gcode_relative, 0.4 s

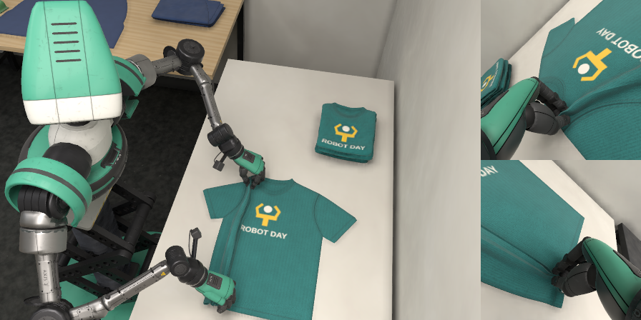R 482 -228 17, 0 1 -100, 100 1 0, 0, tips 15 34 125, 22 49 125, 3 50 125, -12 47 122, -28 49 109. L 483 181 16, 0 0 -100, -100 0 0, 0, tips 16 -36 125, 22 -51 126, 4 -51 126, -12 -47 122, -27 -49 109. Base. Camera 656 -787 1268, -14 64 -75, 98 21 0

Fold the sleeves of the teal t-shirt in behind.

T1 G91 G1 X1.0 Y-0.6 Z2.1 A0.0 B0.0 C0.0 S0.0
T2 G91 G1 X0.9 Y1.0 Z3.0 A0.0 B0.0 C0.0 S0.0
